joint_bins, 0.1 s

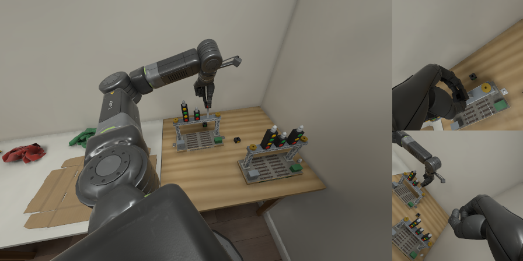R joints 134 20 -80 70 126 -74 -15, 448 35 573, 17 14 -97, 23 95 18, 0, tips 35 65 102, 20 42 64, 6 40 64, -10 38 59, -22 38 54. L joints 94 78 -75 109 69 -104 88, 421 454 238, -10 -18 -98, -44 -87 21, 21, tips 15 -29 124, 24 -64 126, 6 -65 125, -10 -43 56, -22 -41 51. Torso joints 257. Base. Head 52 43. Camera 77 68 588, 40 58 -71, 79 -61 -6

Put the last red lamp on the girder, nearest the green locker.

128 128 128 128 128 128 128 0 128 128 128 128 128 128 128 128 128 128 128 128 128 128 128 128 128 128 128 128 128 128 17 128 128 128 128 128 128 128 128 128 128 128 128 128 128 128 128 128 128 128 128 128
